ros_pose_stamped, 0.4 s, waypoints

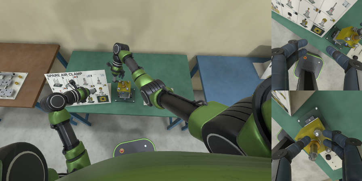R 596 18 221, 0 0 -100, 76 -65 0, 25, tips 0 -22 145, 12 21 147, -12 20 147. L 442 203 341, 40 -2 -92, 29 -95 14, 39, tips 0 29 146, 12 -27 146, -12 -28 146. Base. Camera 96 -10 1001, 44 -8 -89, -19 -98 0
right_pose: {position: {x: 0.5960, y: 0.0177, z: 0.2207}, orientation: {x: 0.908, y: 0.419, z: 0.000, w: 0.001}}
right_gripper: {position: 0.0250}
right_thumb: {thumb_x: 0.0000, thumb_y: -0.0216, thumb_z: 0.1454}
right_index: {index_x: 0.0115, index_y: 0.0206, index_z: 0.1469}
right_middle: {middle_x: -0.0115, middle_y: 0.0204, middle_z: 0.1469}
left_pose: {position: {x: 0.4420, y: 0.2033, z: 0.3413}, orientation: {x: 0.966, y: 0.157, z: 0.201, w: 0.042}}
left_gripper: {position: 0.0393}
left_thumb: {thumb_x: 0.0000, thumb_y: 0.0288, thumb_z: 0.1457}
left_index: {index_x: 0.0115, index_y: -0.0274, index_z: 0.1463}
left_middle: {middle_x: -0.0115, middle_y: -0.0278, middle_z: 0.1465}
base: {forward: 0.0000, left: 0.0000, turn_left: 0.000}

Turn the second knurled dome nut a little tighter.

right_pose: {position: {x: 0.5958, y: 0.0160, z: 0.1870}, orientation: {x: 0.907, y: 0.421, z: 0.000, w: 0.001}}
right_gripper: {position: 0.0249}
right_thumb: {thumb_x: 0.0000, thumb_y: -0.0221, thumb_z: 0.1449}
right_index: {index_x: 0.0115, index_y: 0.0205, index_z: 0.1470}
right_middle: {middle_x: -0.0115, middle_y: 0.0205, middle_z: 0.1468}
left_pose: {position: {x: 0.4419, y: 0.2030, z: 0.3414}, orientation: {x: 0.966, y: 0.157, z: 0.201, w: 0.042}}
left_gripper: {position: 0.0399}
left_thumb: {thumb_x: 0.0000, thumb_y: 0.0289, thumb_z: 0.1457}
left_index: {index_x: 0.0115, index_y: -0.0273, index_z: 0.1462}
left_middle: {middle_x: -0.0115, middle_y: -0.0286, middle_z: 0.1467}
base: {forward: 0.0000, left: -0.0001, turn_left: 0.000}
